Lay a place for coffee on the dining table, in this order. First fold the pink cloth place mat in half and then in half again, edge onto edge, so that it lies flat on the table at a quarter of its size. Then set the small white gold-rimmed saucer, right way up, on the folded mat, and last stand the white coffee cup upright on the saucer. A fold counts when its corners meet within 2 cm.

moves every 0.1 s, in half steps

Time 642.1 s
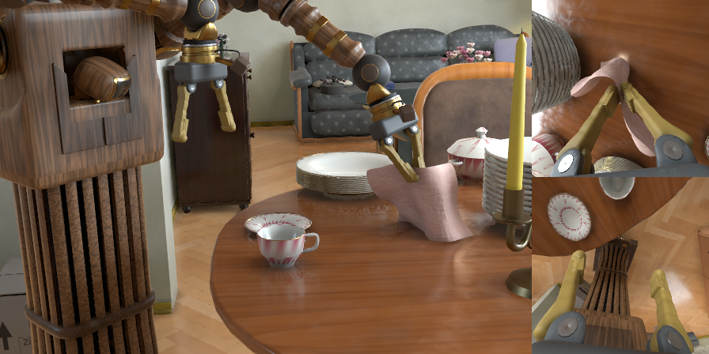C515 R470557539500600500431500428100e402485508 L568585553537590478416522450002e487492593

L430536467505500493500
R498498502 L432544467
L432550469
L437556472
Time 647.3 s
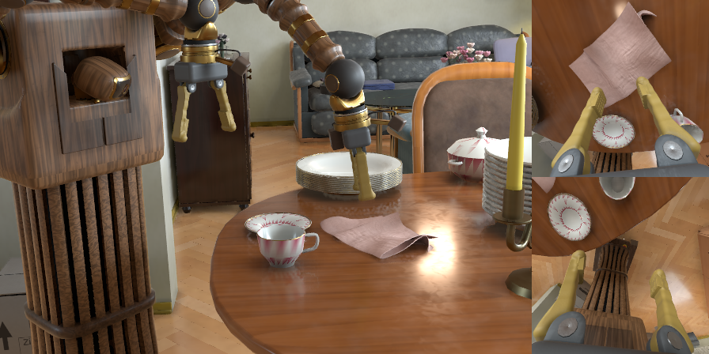C515 R470557539500600500431500428100e402485508 L543590551516599502503501400050e486488594

L528484525491414526500
L523486522490426522500
L516488519493444518500
L509492514496462511500
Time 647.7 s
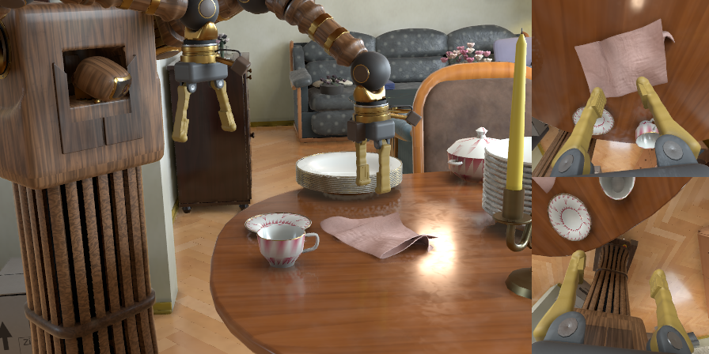C515 R470557539500600500431500428100e402485508 L547588554503600501543500410050e492493597

hold
hold
hold
hold
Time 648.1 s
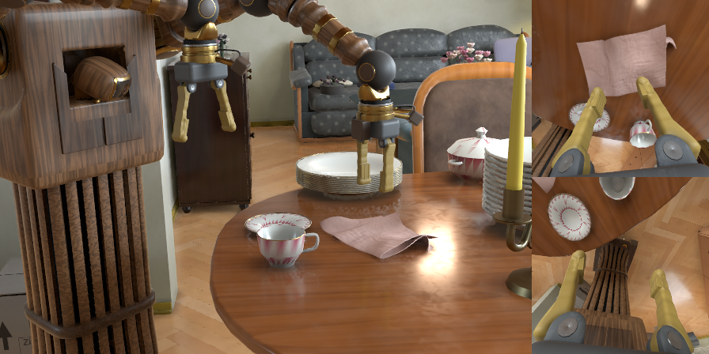C515 R470557539500600500431500428100e402485508 L548588555500600501551501414050e493494598

L492512510498502500503
L491530514498506500503
L488554523500510500500
L488572529500512498500
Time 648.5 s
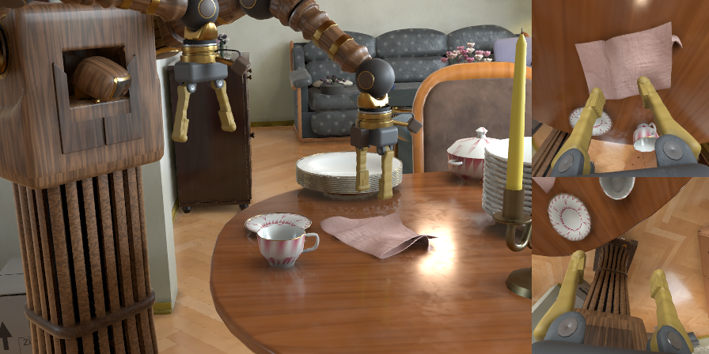C515 R470557539500600500431500428100e402485508 L548593556499600500548501413053e493496598

L488572529500512498500
L489564525
L491552516500506500500
L494544511
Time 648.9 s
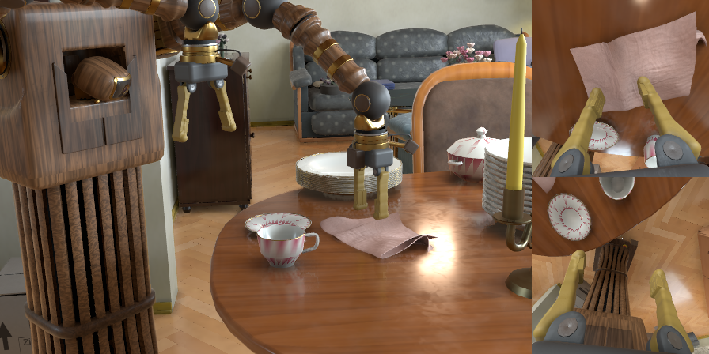C515 R470557539500600500431500428100e402485508 L547602559500600500545500410053e495501598

L493540507
L495536507
L493534506
L493530506
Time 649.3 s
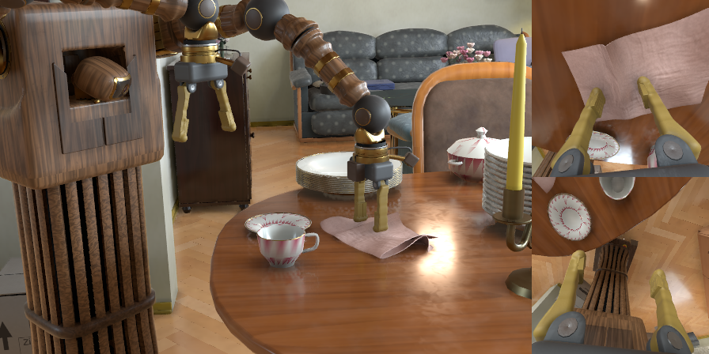C515 R470557539500600500431500428100e402485508 L547609559499600501544501410053e496506598

L493520506
hold
hold
L493502506500500500497
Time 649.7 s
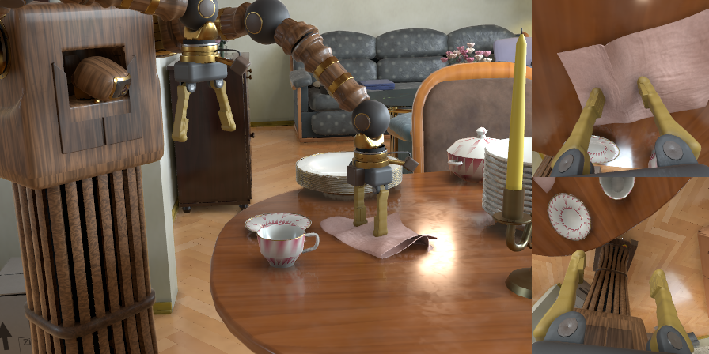C515 R470557539500600500431500428100e402485508 L547611559500600500544500410053e496508598

hold
hold
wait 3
L493502506500500500540
L493502506500500500540
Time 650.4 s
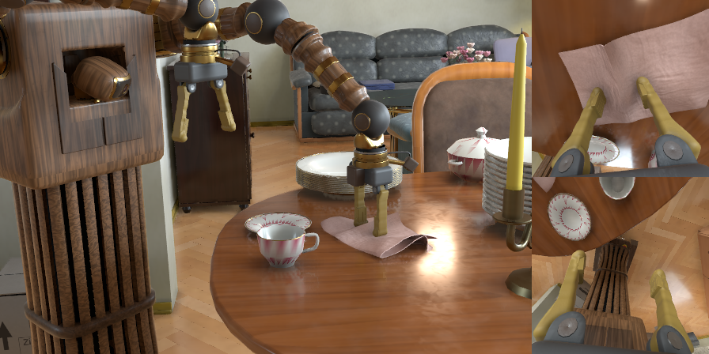C515 R470557539500600500431500428100e402485508 L547611559500600500544500410054e496508598

L493502506500500500540
L493502506500500500539
hold
L495496505
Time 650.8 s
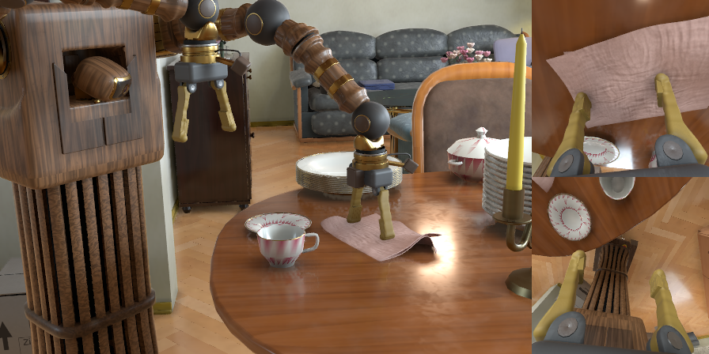C515 R470557539500600500431500428100e402485508 L547612559500600501544501410100e496509598

hold
hold
hold
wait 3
L492500502500502500500
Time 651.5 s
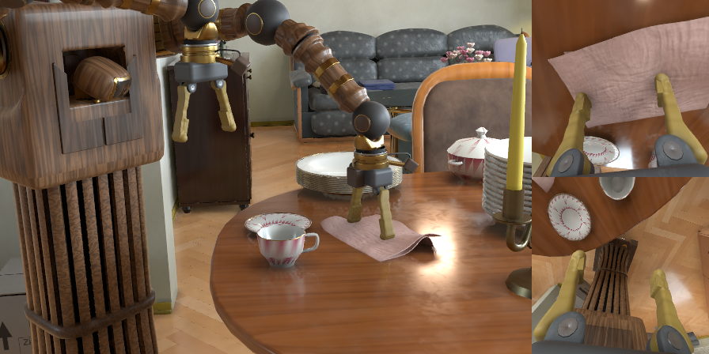C515 R470557539500600500431500428100e402485508 L547612559500600501544501410100e496508598

L490502500500506500500
L487502495500512500500
L484502493500516500500
L482500489500520500500
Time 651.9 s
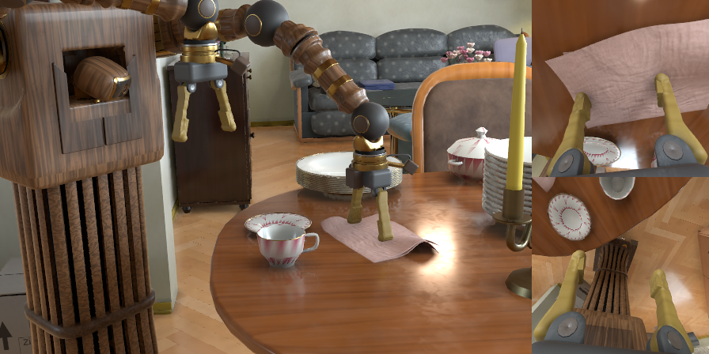C515 R470557539500600500431500428100e402485508 L546612558500600501539501408100e496509597

L482500489500520500500
L482500489500522500500
L482500489500520500500
hold
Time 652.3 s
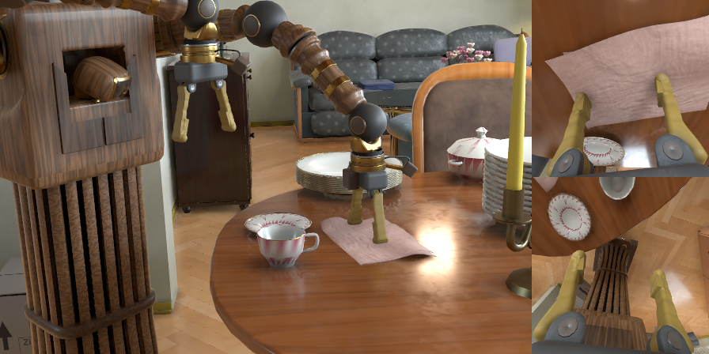C515 R470557539500600500431500428100e402485508 L545612556500600501530500404100e495509596

hold
hold
hold
L491484506
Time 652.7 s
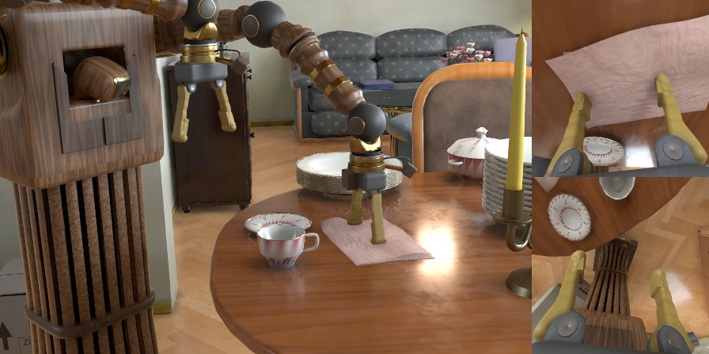C515 R470557539500600500431500428100e402485508 L544612555500600501526500404100e495510596

L491466506
L493442506
L495422505498502500500
L495406505
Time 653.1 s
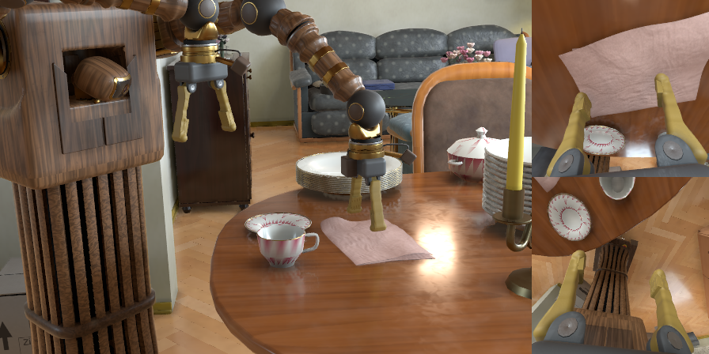C515 R470557539500600500431500428100e402485508 L544605555500600500526500403100e494504596

L497396505500504500500
L496386503500506500500
L496378503500508500500
L496376503500508500500
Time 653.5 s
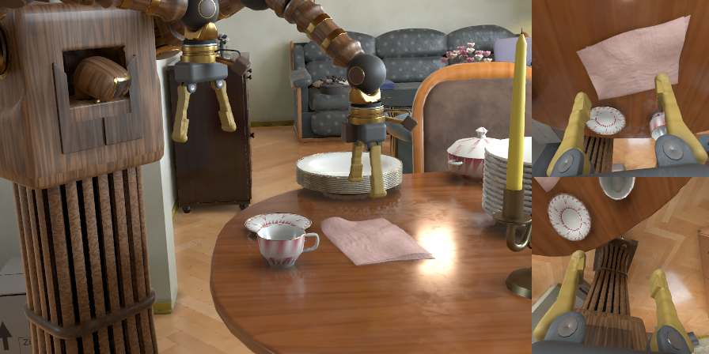C515 R470557539500600500431500428100e402485508 L544587555500600500523500403100e492491599

L496382503500508500500
L496402503
L496424503
L496454503
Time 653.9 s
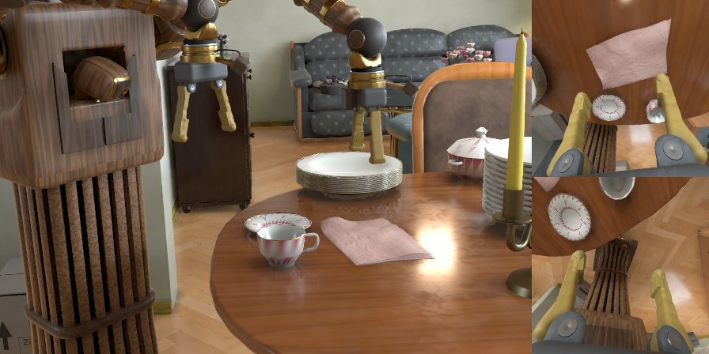C515 R470557539500600500431500428100e402485508 L544572554500600500520500402100e489482601

L496476503500502500500
L495490505
hold
hold
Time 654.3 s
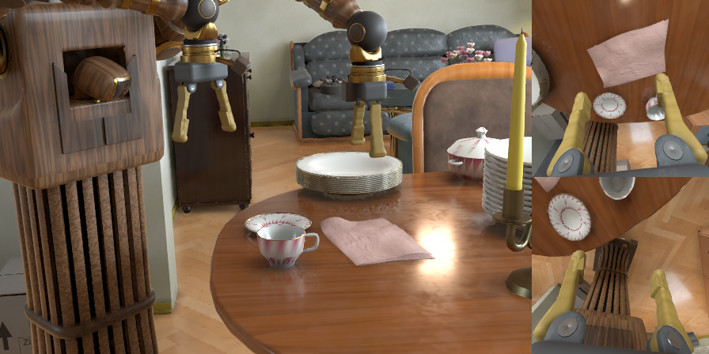C515 R470557539500600500431500428100e402485508 L544570555500600500519500402100e489480602

hold
L492516500500500500494
L487534495
L481560488
L476576482
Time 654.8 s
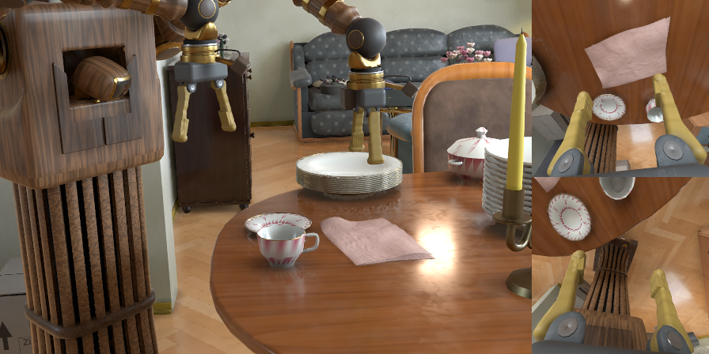C515 R470557539500600500431500428100e402485508 L544573554500600500519500402094e489483600

L474586481500498500500
L471592479
L471594479
L471594479
